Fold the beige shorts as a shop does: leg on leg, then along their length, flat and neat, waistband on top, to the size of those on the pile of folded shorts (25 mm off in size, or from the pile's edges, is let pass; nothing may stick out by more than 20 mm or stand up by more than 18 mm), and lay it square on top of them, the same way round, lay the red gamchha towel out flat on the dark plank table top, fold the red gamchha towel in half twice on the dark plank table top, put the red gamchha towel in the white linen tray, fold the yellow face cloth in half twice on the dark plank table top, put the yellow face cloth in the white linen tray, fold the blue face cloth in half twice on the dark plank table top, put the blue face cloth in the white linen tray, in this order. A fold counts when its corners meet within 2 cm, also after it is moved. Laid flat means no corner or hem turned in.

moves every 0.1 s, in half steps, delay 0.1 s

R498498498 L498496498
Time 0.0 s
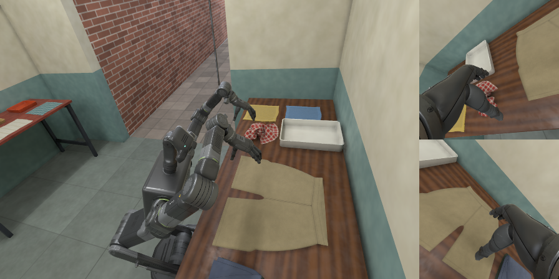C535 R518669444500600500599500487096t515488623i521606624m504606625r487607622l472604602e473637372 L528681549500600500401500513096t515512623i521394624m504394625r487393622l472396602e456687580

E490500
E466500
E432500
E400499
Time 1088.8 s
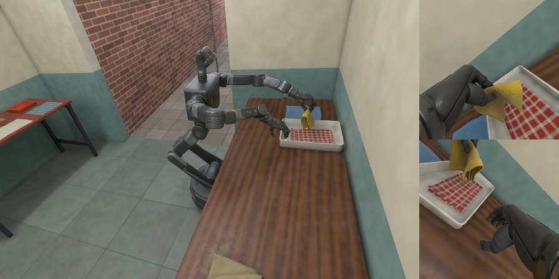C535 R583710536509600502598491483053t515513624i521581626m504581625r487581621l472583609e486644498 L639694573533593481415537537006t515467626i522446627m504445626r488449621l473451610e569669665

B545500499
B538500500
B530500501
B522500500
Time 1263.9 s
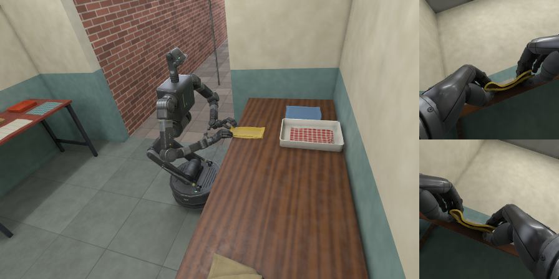C535 R506743600595531512532406490007t515534625i521555626m504556626r487554622l472556609e398733545 L514743622570531436467594510001t516458621i521442624m504442623r488444622l473442610e476727730

Rt500508499i500492498m500493499r500494500l500494500 Li498518494
R500502500t500507498i500494498m500497498 Lt503475487i498518493m500508497r500502500l500502500
Rt502521493i499487495m501493496 Lt503474487i499519493m501508497
Rt503534485i498480491m501488494 Li500519492r500502500l500502500
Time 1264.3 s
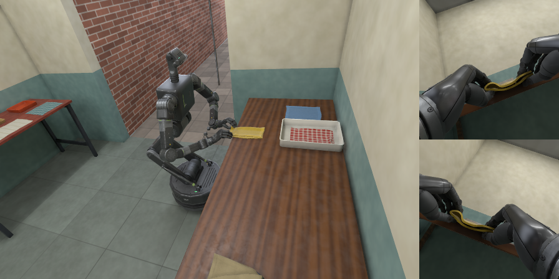C535 R506743600595530512532406490005t515534626i521552626m504555627r487549622l472550609e398733545 L514744623570531436467594510000t516458622i521442625m504443624r488446622l473444610e476727730

Rt505541480i497478490m501487494r501494497 Lt503473486
Lm500509496l500502500
Li495519492r500501500
hold
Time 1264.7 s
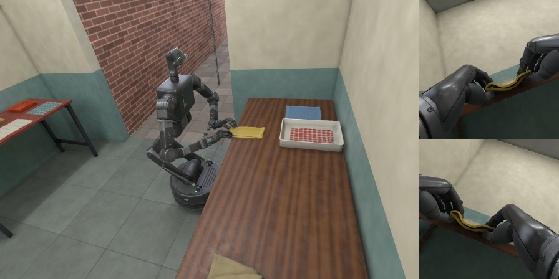C535 R506743600595530512531406490002t516536625i522552626m505554626r487548622l472549609e398733545 L514744623570531436467594510000t518458622i525443625m504443624r488448622l473446610e476727730

Lt502473486
Lm501508497
hold
R504496499501502504500 L502492499
R506488498502502506500 L506482498503502501500t504473486i501521492
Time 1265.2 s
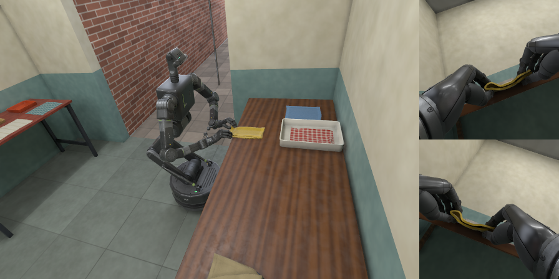C535 R506743600595530511531406490002t516536625i522552626m505554626r487547622l472549609e398733545 L514744623570531436467594510000t515457622i519442626m504444624r488448622l473447610e476727730

R511474496503500509500 L511468496501502504500
R516464492504500511500t504538481 L515460495503500508500t503472485i497520491m500509496r500501500
R523458492504500513500t503533485i497480491m500490495 L521458493504500511500i491516493m500510496l500501500
R525460492505500515500t501525490i497484494m499492496r500501501 L525458492505500515500r500501500
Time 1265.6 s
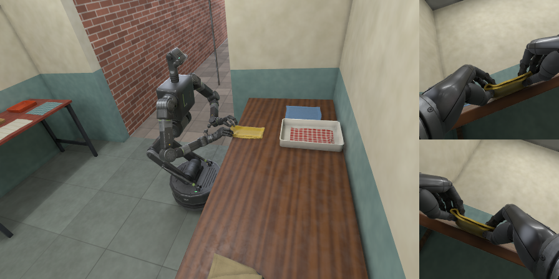C535 R508738599592536512537408488002t516536625i522552626m505553626r488543620l472549609e397732545 L516738622568535436464592512000t516457622i528446625m504444625r488449622l473447610e477725732

R527460491506500517500t501520493i498487495m499493497r500502501 L529460492506500517500t504472486i492517492
R530462488506500517500t502522492i500485495 L529464492506500519500e526480502
R530466488506500517500t503526490i501483493m501493496 L531468492506500519500i495520491r500501500
R530470490506500517500t503530487i499481492m501491495r500499500 L531470492506500519500l500501500
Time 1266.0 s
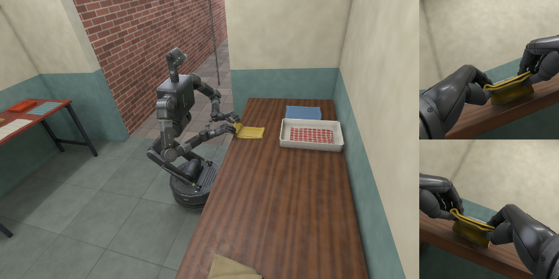C535 R514731597588546514548413485002t516535626i521552626m503552626r488545621l472549609e399732544 L521731620563545437453587516000t513455622i521442626m503444625r488450622l473448610e481722733

R528472491506502519500t504533485i499480492 L529472492506500517500m502511495
R527472491504502518500t503528489i501484494m501493497 L527472493506500517500t505472485r500501500
R525474492504500518500t502521492i500487495m501494497r500501500 L525474494506500517500
R527476491506500517500 L527476491506500517500
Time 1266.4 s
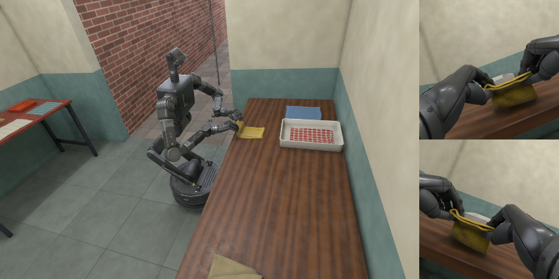C535 R519726596582556515558420481002t515535625i519552626m504552626r488544621l472549609e406730541 L527726619557555439443580519000t515456622i526443626m505443626r488451622l473449610e486718732

R526480489506500519500 L527478491506500517500
R527480491506500519500e549472475 L527480491506500517500
R527480491506500517500e547472478 L525482494506500517500
R525482492506500517500 L525482494506500517500
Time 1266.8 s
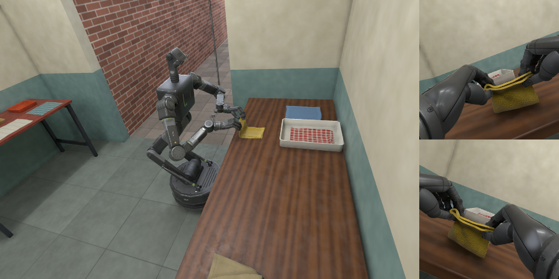C535 R524723594574565517567429478002t517534626i523550626m504551625r488545621l472549609e415726537 L532722617550564441434572522000t515456622i526443626m505443626r488451622l473449610e491714730

R525486492506500517500 L525484494506500517500
R525484492506500517500 L525484492506500517500
R525488492506500517500m500495498 L525488492506500519500
R525490492506500517500 L525490492506500519500
